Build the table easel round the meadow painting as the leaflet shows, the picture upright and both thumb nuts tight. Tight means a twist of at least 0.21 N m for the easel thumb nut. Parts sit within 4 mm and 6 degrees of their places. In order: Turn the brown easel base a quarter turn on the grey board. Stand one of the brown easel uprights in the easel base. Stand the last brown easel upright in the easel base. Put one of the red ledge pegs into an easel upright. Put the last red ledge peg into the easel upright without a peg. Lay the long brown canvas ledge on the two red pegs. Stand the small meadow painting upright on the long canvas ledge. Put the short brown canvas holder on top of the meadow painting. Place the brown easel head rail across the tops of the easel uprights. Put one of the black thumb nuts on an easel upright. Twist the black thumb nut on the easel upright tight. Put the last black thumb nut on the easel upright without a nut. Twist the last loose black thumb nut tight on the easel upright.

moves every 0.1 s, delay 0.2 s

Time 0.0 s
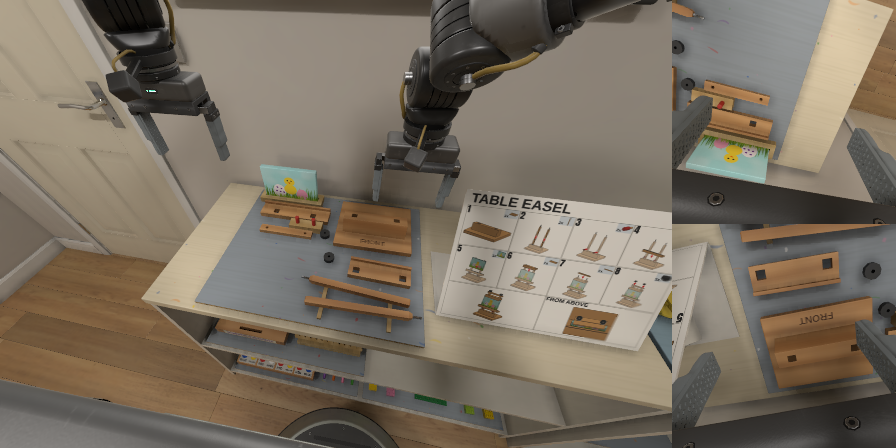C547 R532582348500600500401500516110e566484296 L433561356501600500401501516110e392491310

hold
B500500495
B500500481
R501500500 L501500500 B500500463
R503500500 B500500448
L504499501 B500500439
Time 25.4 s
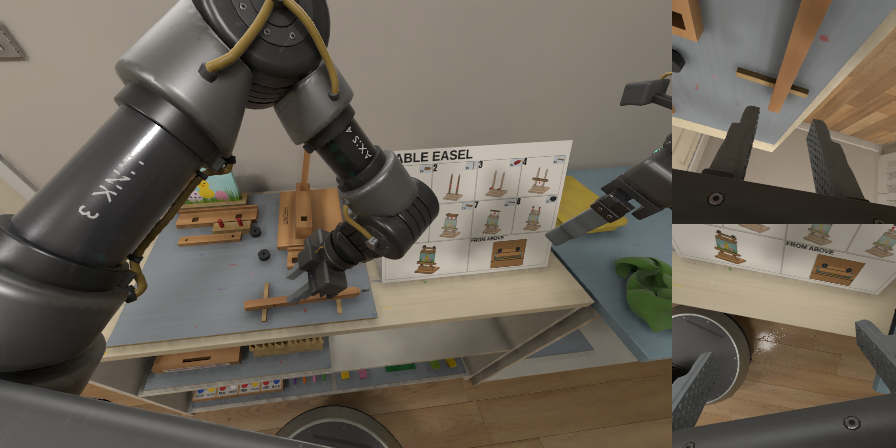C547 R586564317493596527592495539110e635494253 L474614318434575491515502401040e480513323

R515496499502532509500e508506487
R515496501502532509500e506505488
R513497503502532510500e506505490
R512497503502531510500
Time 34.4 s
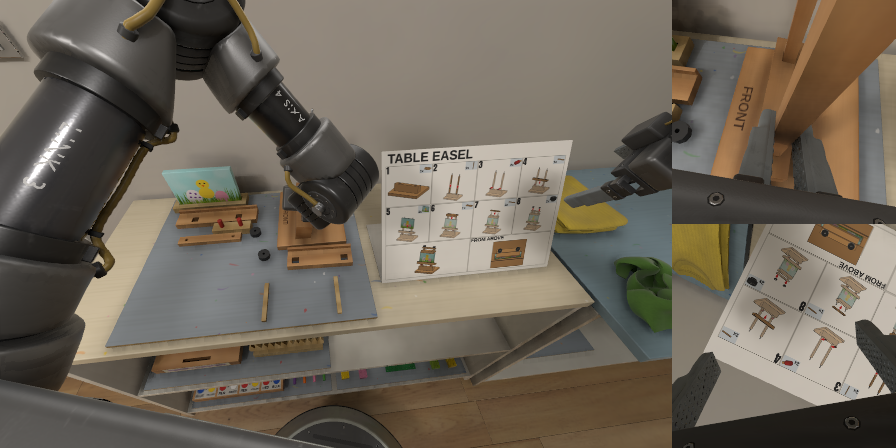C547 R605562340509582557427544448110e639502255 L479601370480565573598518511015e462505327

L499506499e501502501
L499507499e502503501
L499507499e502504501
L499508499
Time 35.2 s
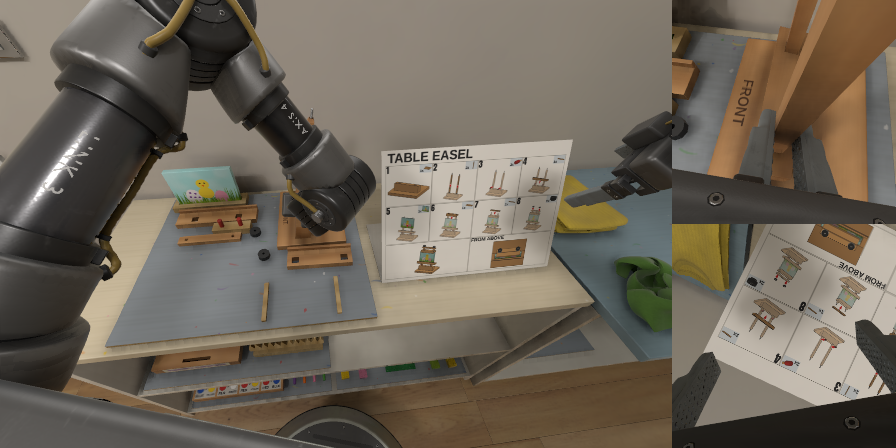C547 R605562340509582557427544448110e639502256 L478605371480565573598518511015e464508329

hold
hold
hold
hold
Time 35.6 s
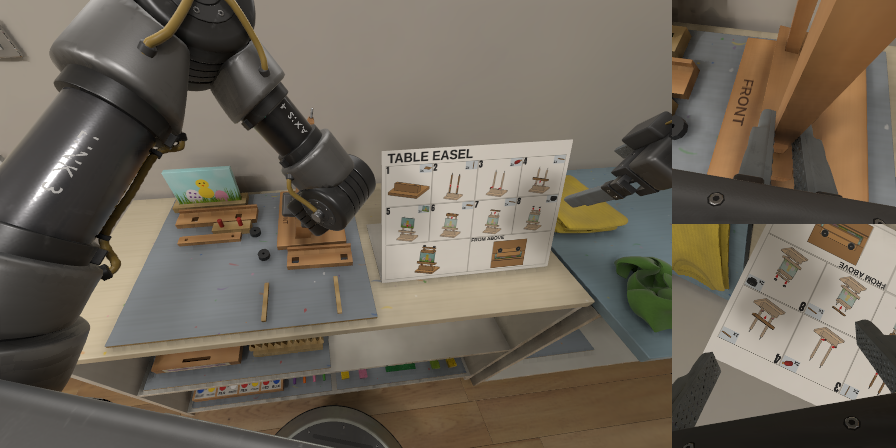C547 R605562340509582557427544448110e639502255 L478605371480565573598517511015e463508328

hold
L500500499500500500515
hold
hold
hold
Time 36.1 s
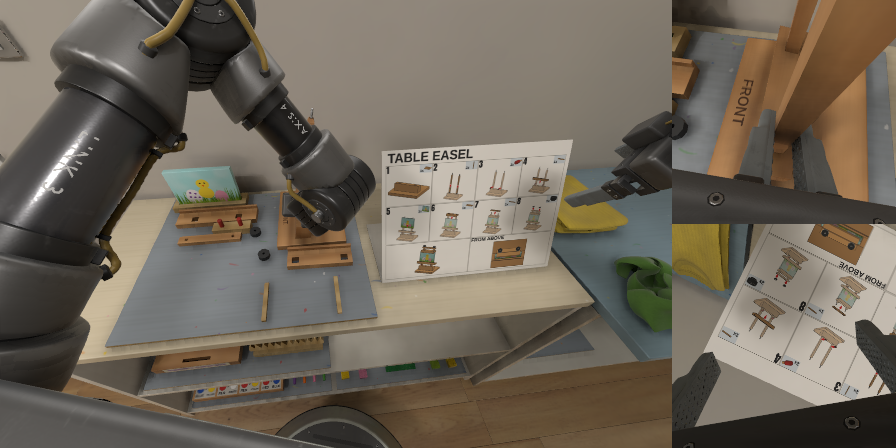C547 R605562340509582557427544448110e639502255 L478605370480565573598518511025e463508328

L501498498
L503490489
L505481479499500499500
L506475472497500499500
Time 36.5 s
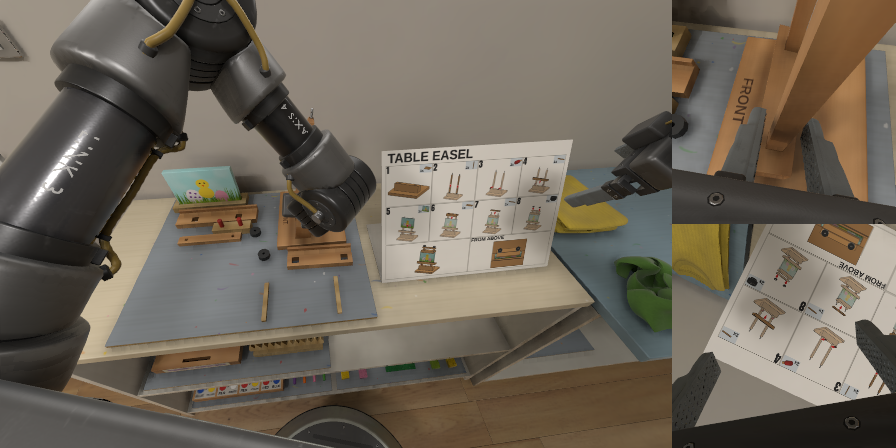C547 R605562340509582557427544448110e639502255 L479604369480565573598517511030e464507327

L501475472492499497500e488466481
L484479481484498495500e450464490
L465484491478498493500
L451494504477498492500
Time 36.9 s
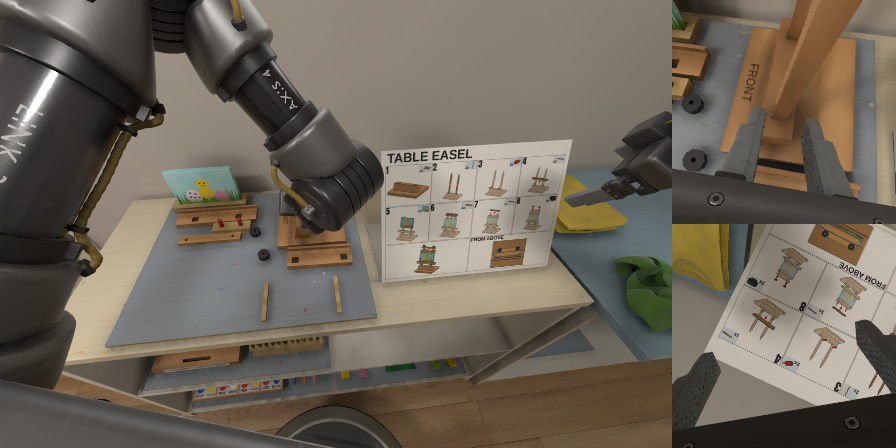C547 R605562340509582557427544448110e638502256 L478594359482574565598515510030e457494322

L446502513479498493500e396513511
L446509518481498494500e404530511
L447512520483498495500
L449517521483498495500
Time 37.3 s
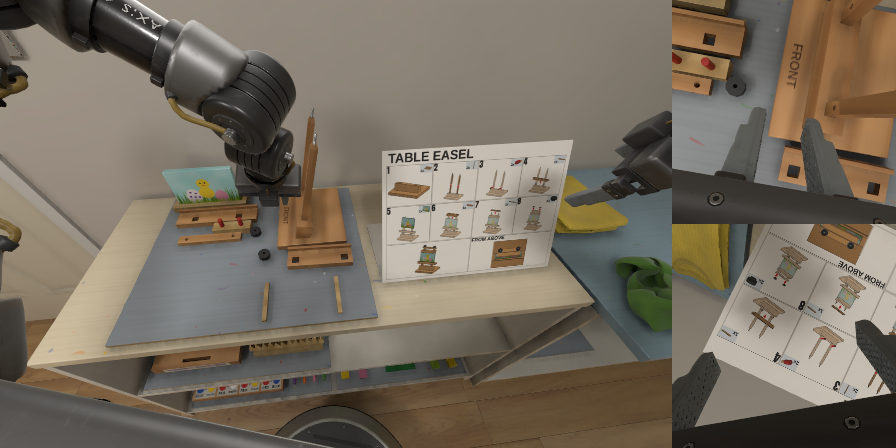C547 R605562340509582557427544448110e639502255 L459594362489591540599508509030e417497325

L451522520483498495500e451534501
L457527518483498495500e465537505
L466530514483499495500
L479529509485499496500
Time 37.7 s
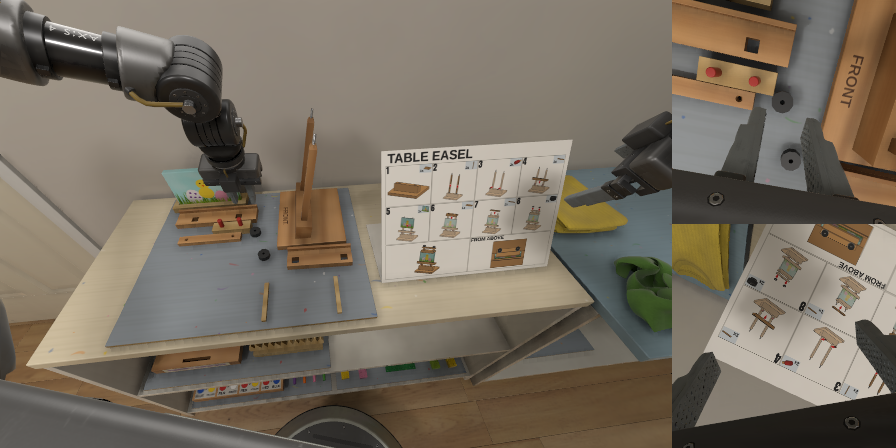C547 R605562340509582557427544448110e639502256 L439602370495598517599503510030e396511326

L489525503488499497500
L496514500494499498500
hold
hold
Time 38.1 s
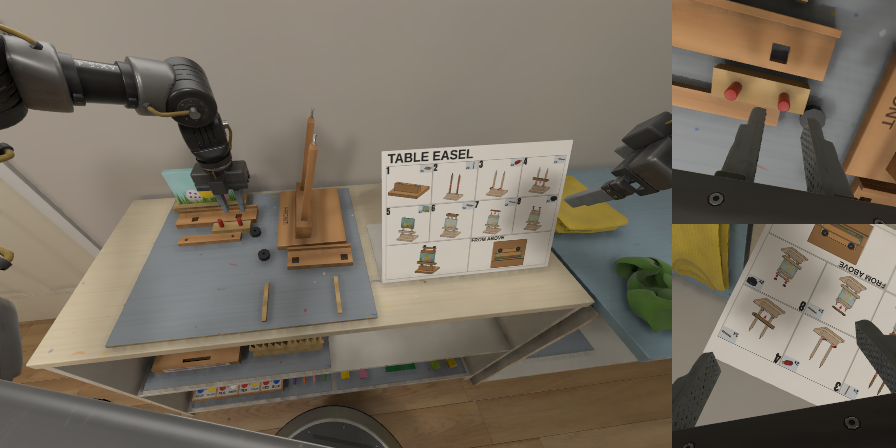C547 R605562340509582557427544448110e639502255 L432612373500600500599500511030e395519329

hold
L501502500
L502510500e500511504
L502519499500501501500e500518506
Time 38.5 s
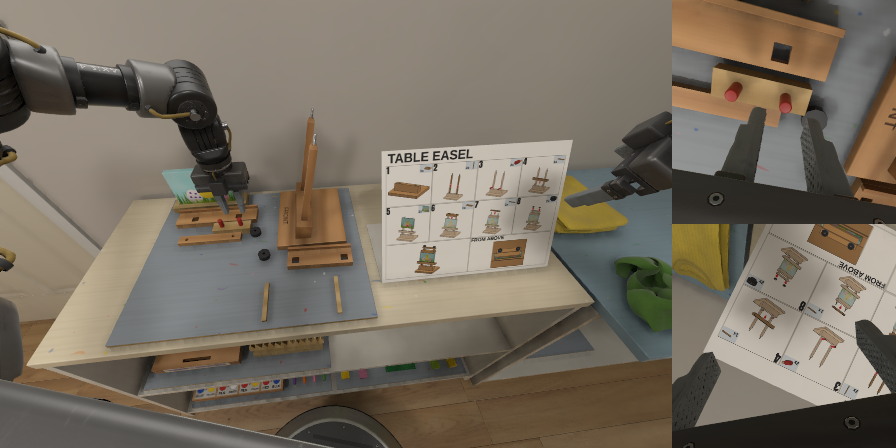C547 R605562340509582557427544448110e639502255 L433613373500600500599500511030e395520330

L501522499e500518506
L500520500
L500517500
L500516499
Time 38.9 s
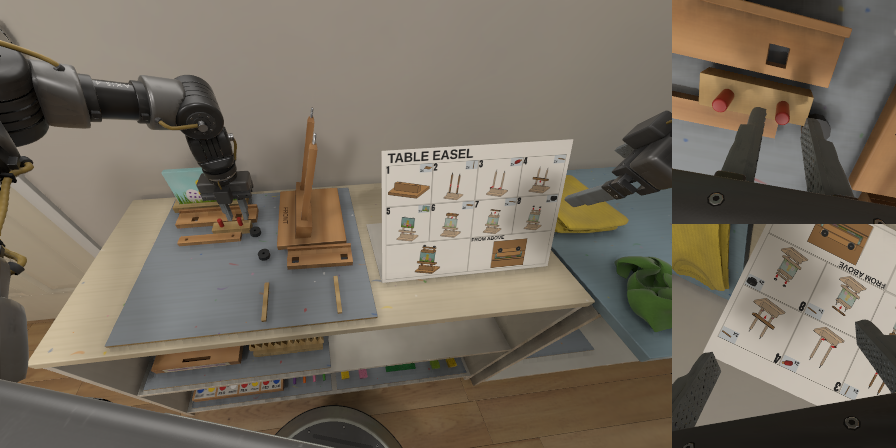C547 R605562340509582557427544448110e639502255 L433620372500600500599500511030e395526332

L500510500
hold
hold
L500500499500500500470
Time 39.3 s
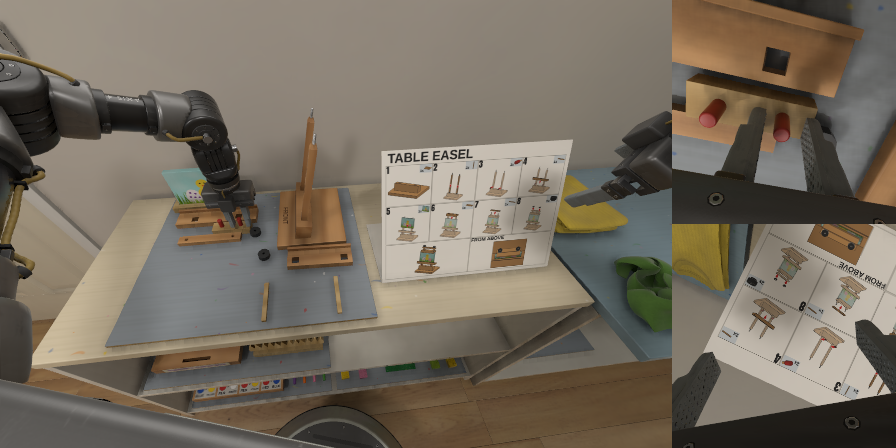C547 R605562340509582557427544448110e639502255 L433625372500600500599500511030e395529333

hold
L500500500
hold
hold
hold
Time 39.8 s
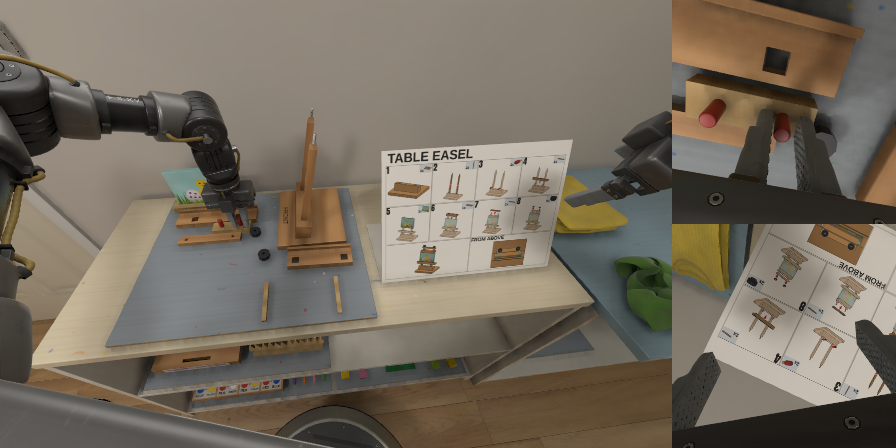C547 R605562340509582557427544448110e639502255 L433625372499600500599501511011e395529333

hold
hold
L501486500
L501473500500500498500
L504469500501500491500
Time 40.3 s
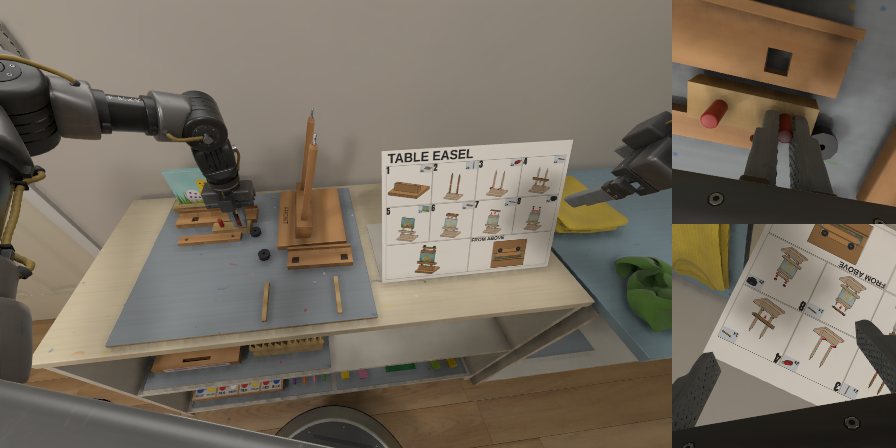C547 R605562340509582557427544448110e639502255 L433623372499600500599501511010e395528332

L509475499502500482500
L514481497502500474500
L518485497503500470500
L524489495503500468500
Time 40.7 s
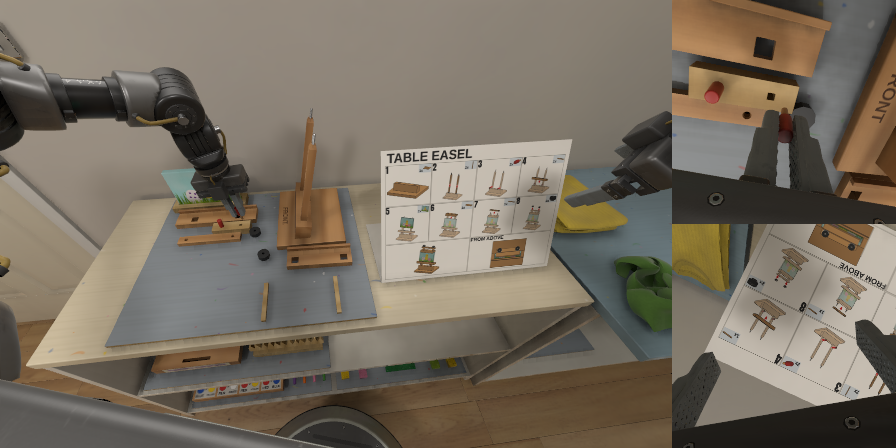C547 R605562340509582557427544448110e639502255 L437612372526597503596474510010e383527326

L529491494504500467500
L532493493504500467500e468534477
L533496493503500467500e473535480
L535498493503500466500e480540484
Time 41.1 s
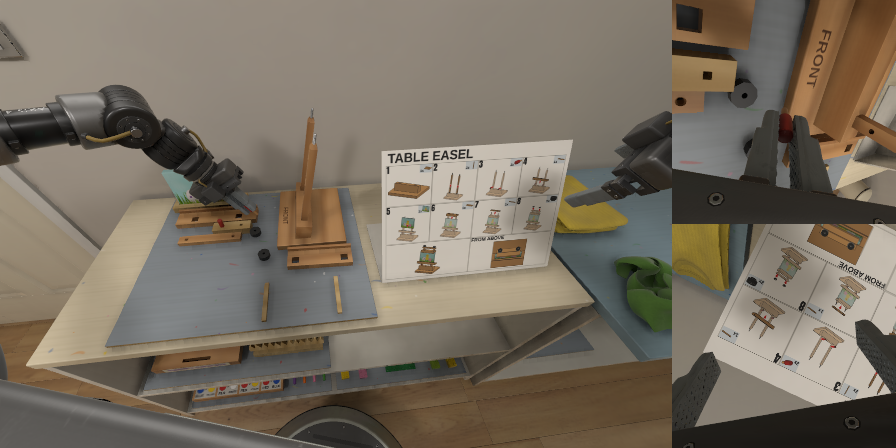C547 R605562340509582557427544448110e639502255 L448608370560579507579439508010e368538316

L535498494504500466500e486542489
L533498496504499468500
L530499497503499470500
L525500498502499474500
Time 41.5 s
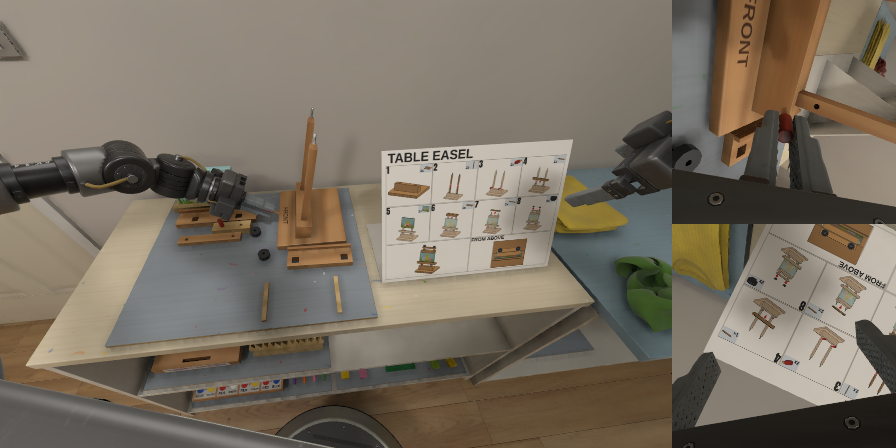C547 R605562340509582557427544448110e639502255 L463608367591541509540409504010e363554312

L518499500502500480500
L510499500501500489500
hold
hold
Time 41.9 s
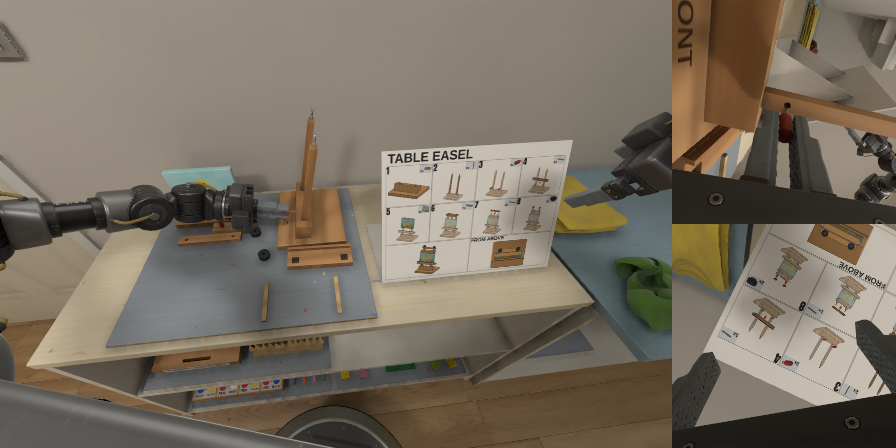C547 R605562340509582557427544448110e639502255 L469607367598519510519402502010e365566312

L501501499500500499500
L502501500
L504501501501500500500
L506500501501500500500
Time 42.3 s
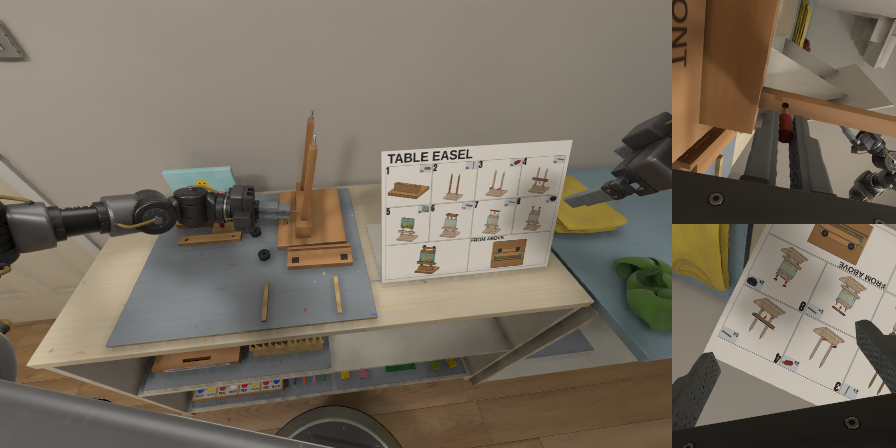C547 R605562340509582557427544448110e639502256 L469607367598517510517402502010e365567312

L507501500
L507501500
L506501501
L506501501
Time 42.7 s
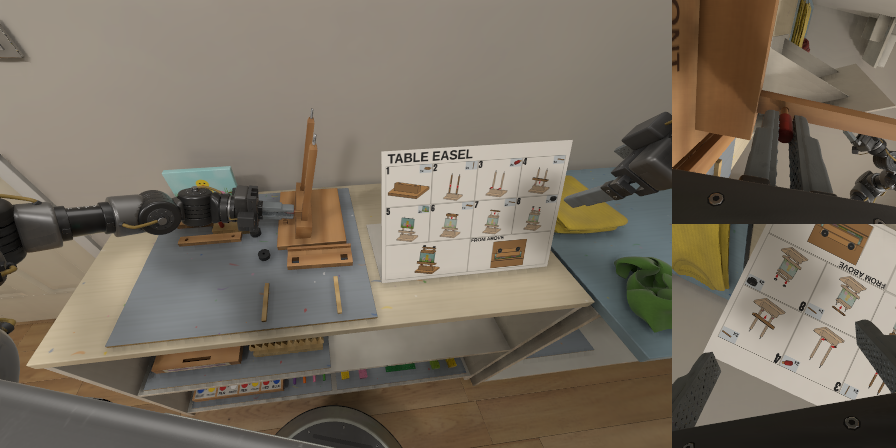C547 R605562340509582557427544448110e639502256 L472608368598517510517402501010e366567313

L506501501
L506501500
L506501500
L506501501
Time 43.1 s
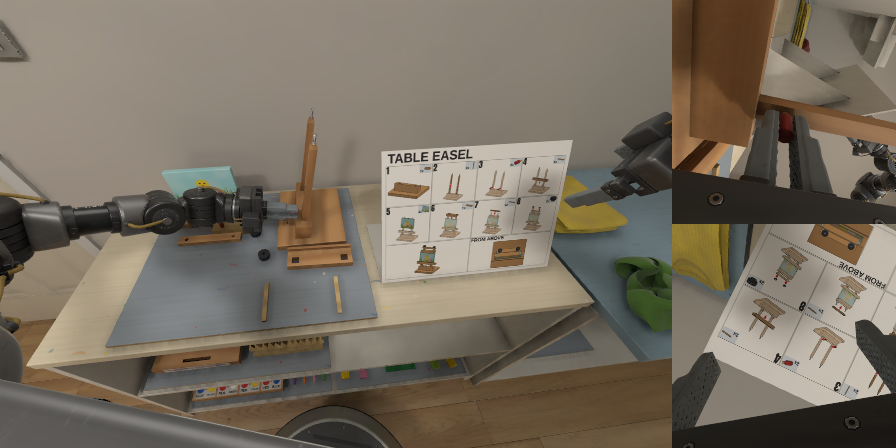C547 R605562340509582557427544448110e639502256 L474608368598517510517402501010e367568315

L505501501
hold
L500500500
hold
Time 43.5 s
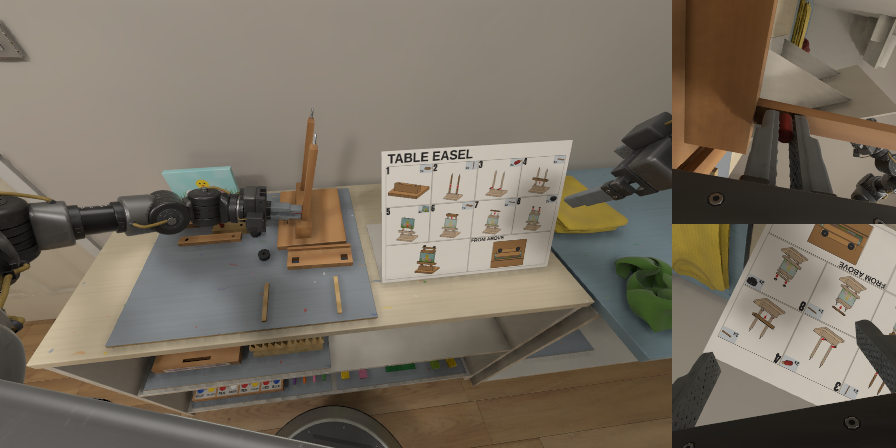C547 R605562340509582557427544448110e639502256 L476608368598517510517402501010e368568315

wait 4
L500500500500500500516
hold
hold
hold
L497499499
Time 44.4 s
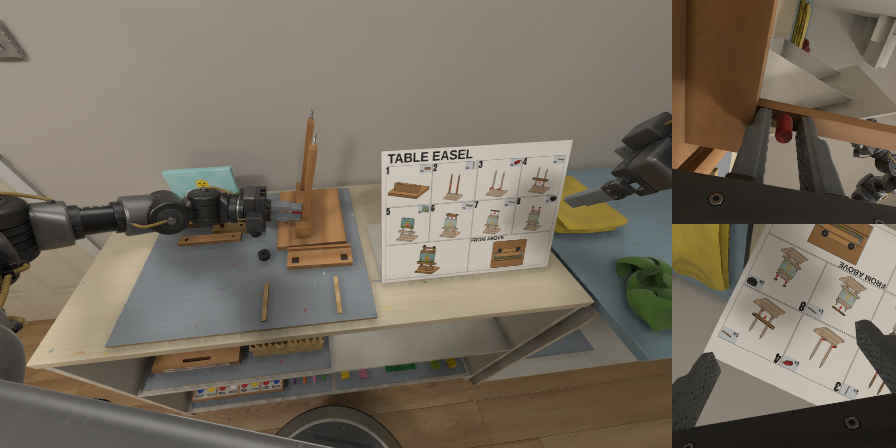C547 R605562340509582557427544448110e639502255 L476608368598517510517402501026e368568315

L484497498
L471494497501501501500
L467489496503504507500
L468484496505509514500
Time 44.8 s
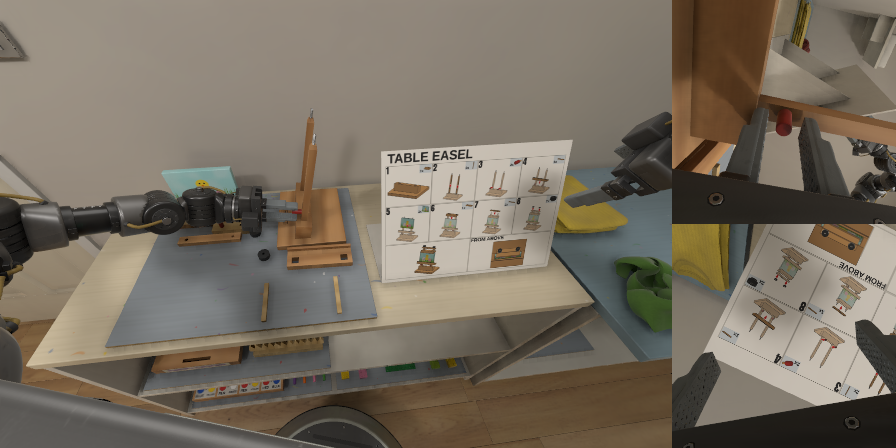C547 R605562340509582557427544448110e639502255 L470607367598518510518402501026e365567312

L470481497508513520500
L469482499509516524504
L469483501510517526500
L468485503510518526500
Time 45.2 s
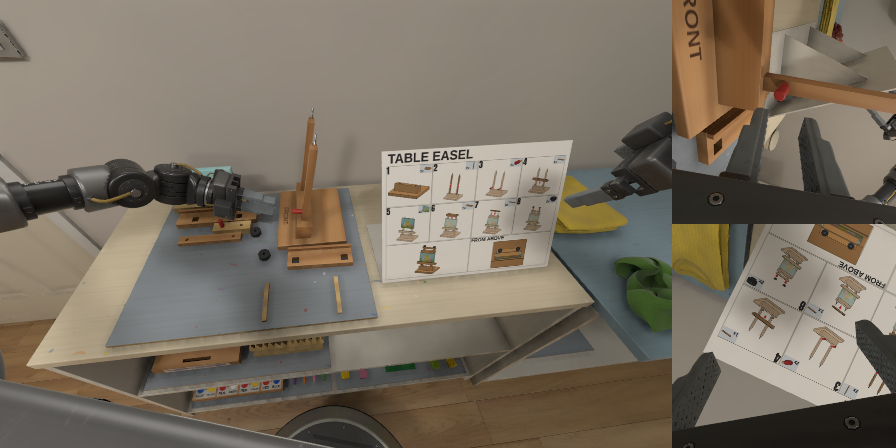C547 R605562340509582557427544448110e639502256 L457601366591541498540409487026e362552311

L468489503509519526500e526445518
L469492504509519526500
L469495506509518526500
L469498507508518526500e538464520
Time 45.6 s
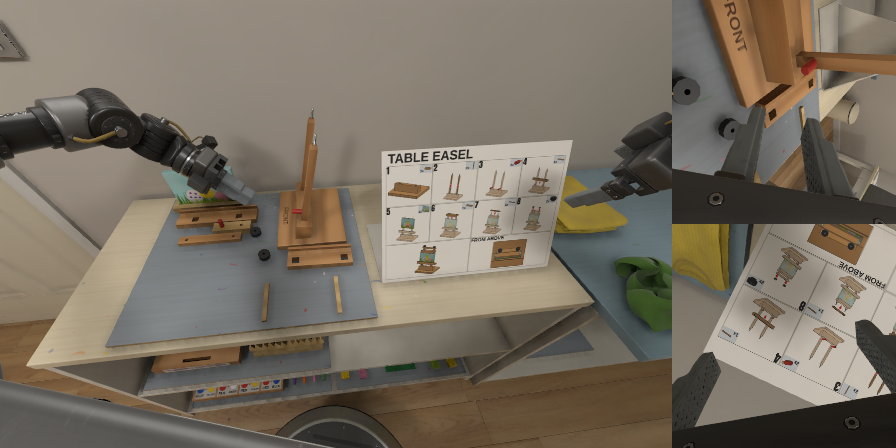C547 R605562340509582557427544448110e639502255 L444596367570570486562431463030e370531317

L470503506507519527500e540474521
L473507505506519527500e541479520
L474512506506518528500
L476516505505517528500
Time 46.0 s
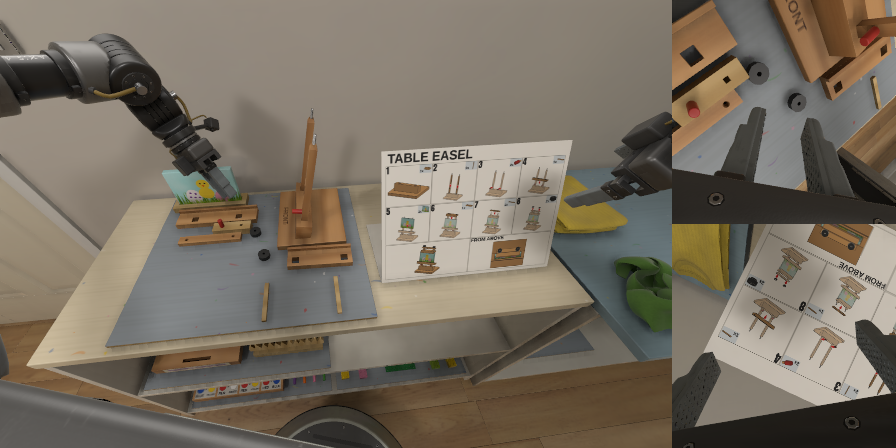C547 R605562340509582557427544448110e639502255 L432597370537591481569460440030e385520324

L479522504504516528500
L482525503503514527500
L487526503502511523500
L491523502501508518500
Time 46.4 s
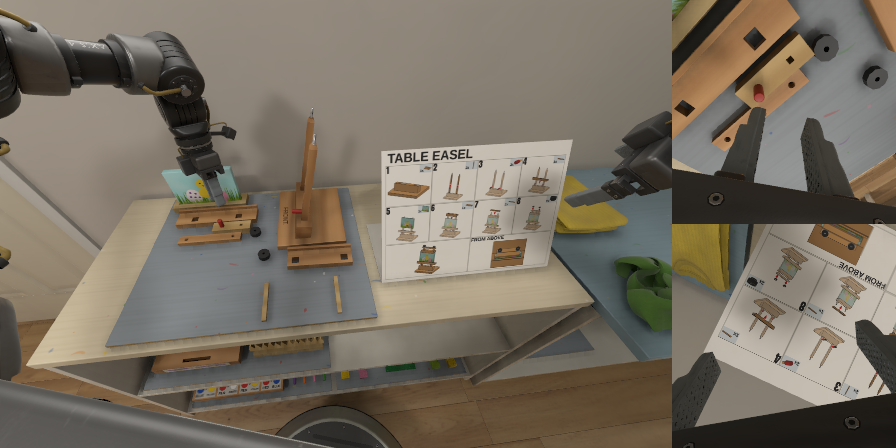C547 R605562340509582557427544448110e639502256 L424605372497599483564489424030e400515331

L496513500501505510500
hold
L499500500
hold
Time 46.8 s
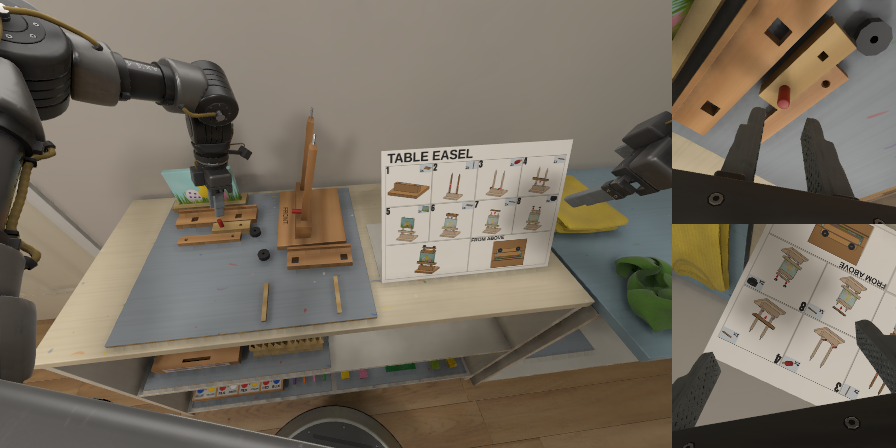C547 R605562340509582557427544448110e639502255 L421612372480597485559500419030e408517334

hold
L500506500
L498516499499500501500
L497522499
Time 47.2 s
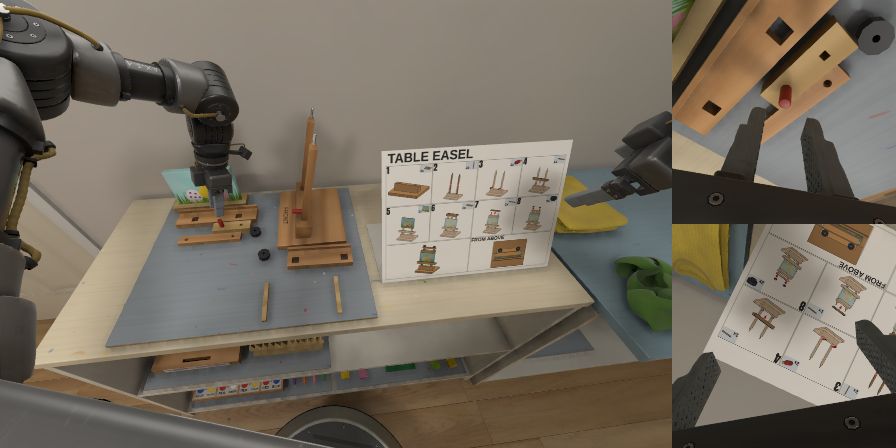C547 R605562340509582557427544448110e639502255 L421612372480597485559500419030e408518334

L497521499
L497518499
L498517498
L499513499
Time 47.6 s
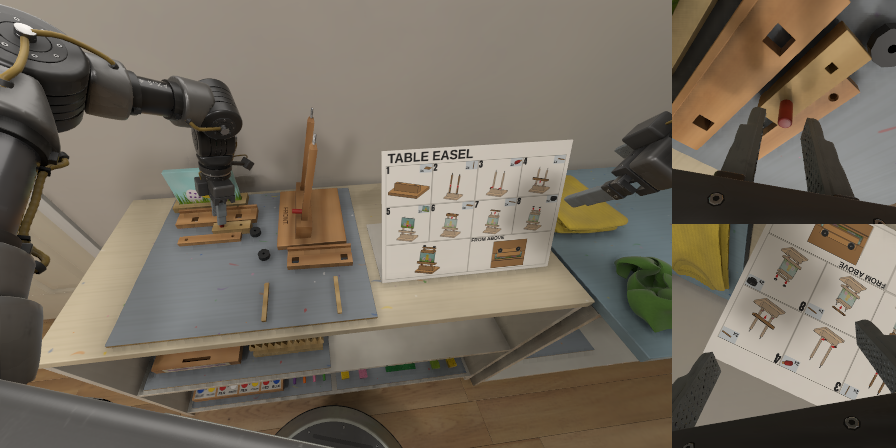C547 R605562340509582557427544448110e639502255 L420621372479596484559500419030e408523336

L499507499
hold
L500499500500500500470
L500499500
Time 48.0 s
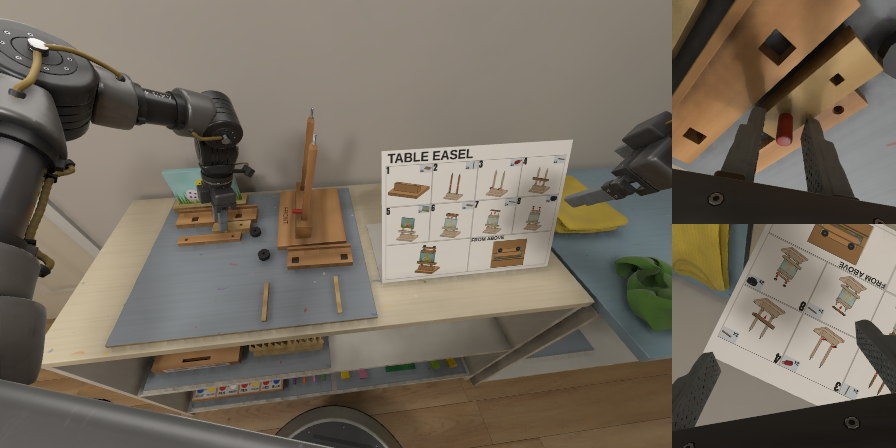C547 R605562340509582557427544448110e639502255 L420624371479596484559500419030e408525337

hold
hold
hold
hold
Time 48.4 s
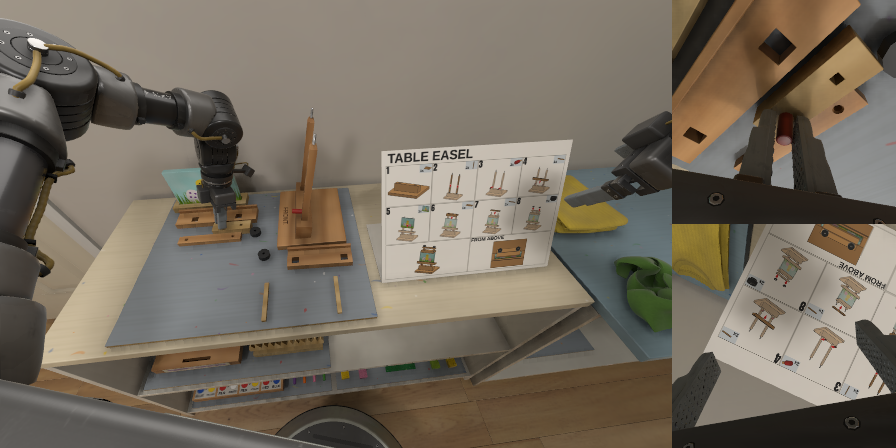C547 R605562340509582557427544448110e639502255 L420624371479596484559500419011e408525337

hold
hold
L500487500
L502475500501501499500
L512466499502504493500
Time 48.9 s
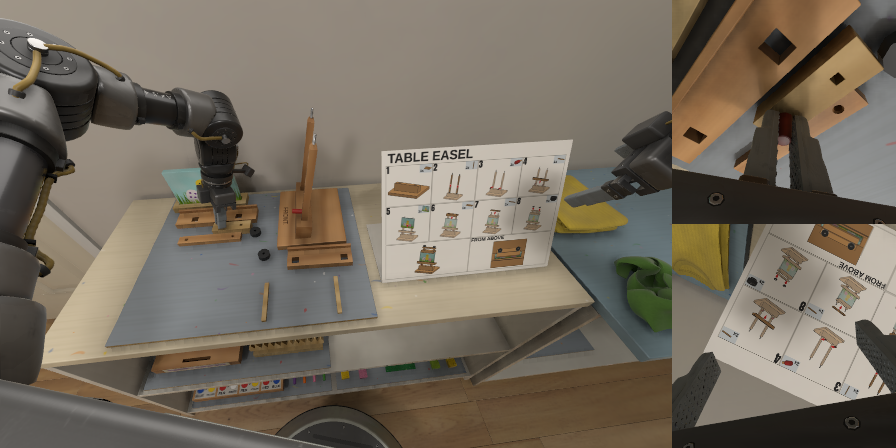C547 R605562340509582557427544448110e639502255 L420621371479596484559500419010e408524336

L524466500503508486500
L535467502504512480500
L542470505505514477500e474493487
L544475510507515475500e473502489
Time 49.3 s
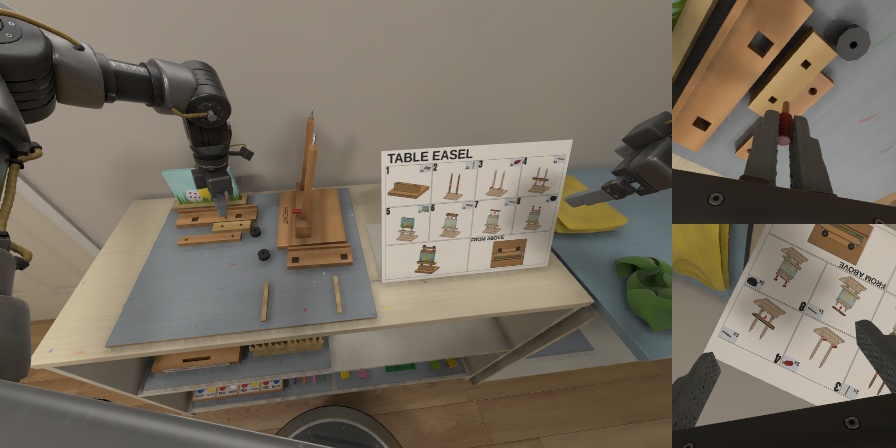C547 R605562340509582557427544448110e639502256 L428609372494599490550494413010e401516331

L543480514508515475500
L540486517510515475500
L538491519512515476500
L535496521514514476500
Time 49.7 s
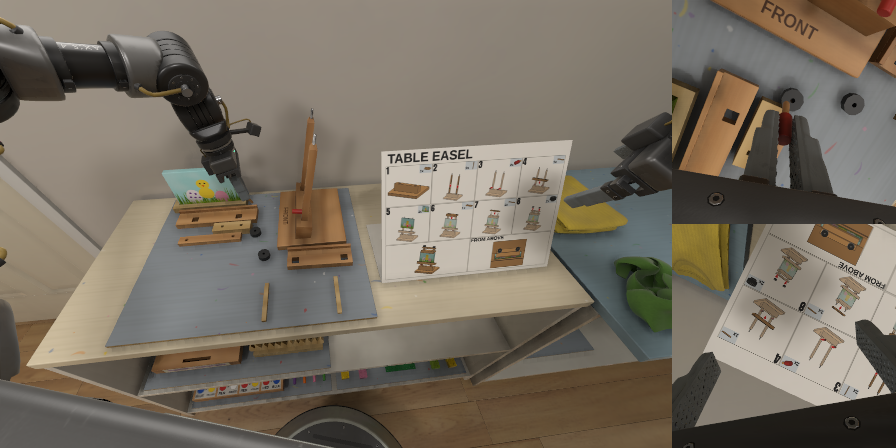C547 R605562340509582557427544448110e639502256 L447600377530596500524492403010e392518328

L532499523515514476500
L528503524516513476500
L524507524517512477500
L519510523519511478500
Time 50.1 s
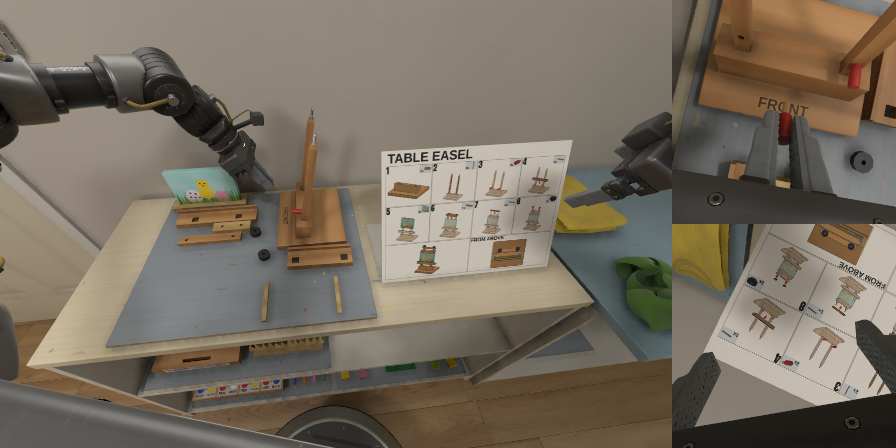C547 R605562340509582557427544448110e639502255 L459599385556583508507506400010e385528327

L514512522520510478500
L509514519520508479500
L504514516519507480500
L499513512517505484500
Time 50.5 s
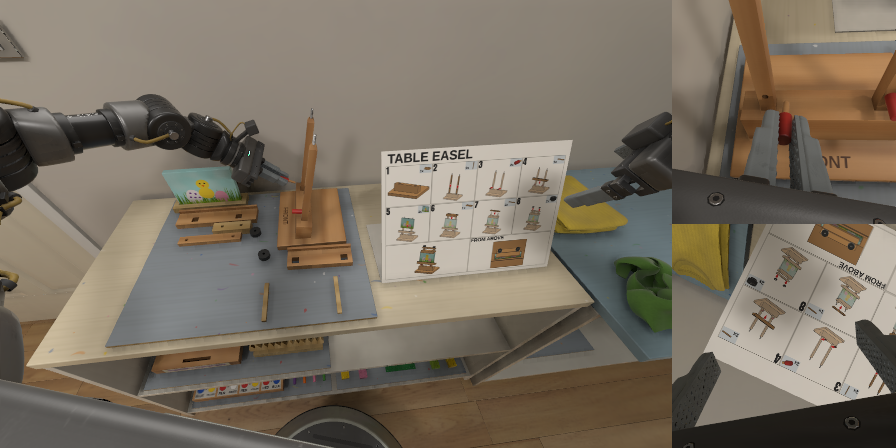C547 R605562340509582557427544448110e639502255 L465603394579559517498531405010e380544327

L497511509514503487500
L498507505508501493500
L499504501503500497500
hold
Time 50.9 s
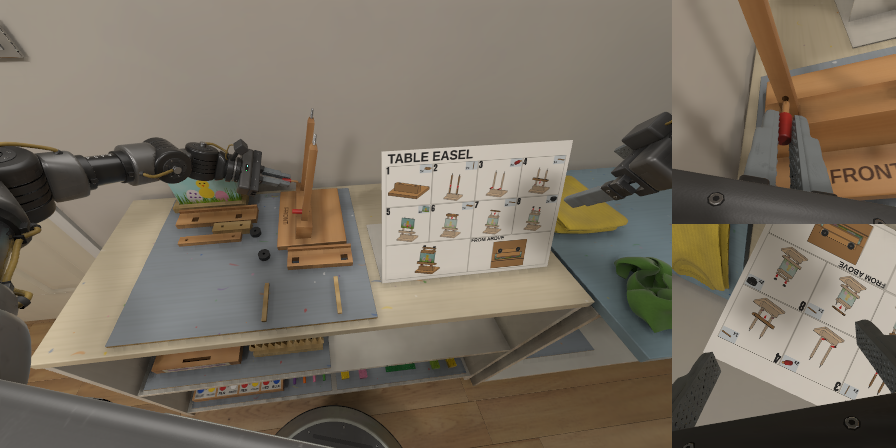C547 R605562340509582557427544448110e639502255 L465607398589540523500549413010e377556325

hold
hold
L501501500
L503500500
L505500500
